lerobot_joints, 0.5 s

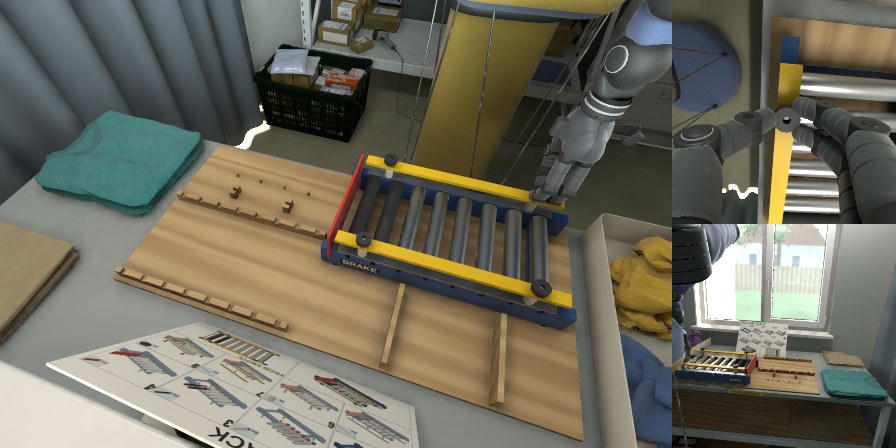R joints 113 -1 -135 119 -42 0 -156, 549 70 140, 2 -1 -100, 100 -5 2, 16, tips 0 -20 176, 15 18 178, -15 20 177. Torso joints 825. Base. Camera 1105 -225 653, -57 -14 -81, -24 97 0
{"j1.pos": 112.8, "j2.pos": -1.3, "j3.pos": -134.9, "j4.pos": 119.4, "j5.pos": -41.8, "j6.pos": -0.3, "j7.pos": -155.7, "grip.pos": 10, "thumb_x.pos": 0.0, "thumb_y.pos": -19.6, "thumb_z.pos": 175.7, "index_x.pos": 15.2, "index_y.pos": 17.8, "index_z.pos": 177.7, "middle_x.pos": -15.2, "middle_y.pos": 19.7, "middle_z.pos": 177.2, "t1.pos": 825.0, "forward.pos": 0.0, "left.pos": 0.0, "turn_left.pos": 0.0}

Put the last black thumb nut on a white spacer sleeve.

{"j1.pos": 107.0, "j2.pos": 3.3, "j3.pos": -127.8, "j4.pos": 117.9, "j5.pos": -51.5, "j6.pos": -0.6, "j7.pos": -112.0, "grip.pos": 1, "thumb_x.pos": 0.0, "thumb_y.pos": -15.3, "thumb_z.pos": 174.8, "index_x.pos": 15.2, "index_y.pos": 12.8, "index_z.pos": 175.7, "middle_x.pos": -15.2, "middle_y.pos": 16.1, "middle_z.pos": 176.2, "t1.pos": 824.8, "forward.pos": 0.0, "left.pos": 0.1, "turn_left.pos": 0.0}
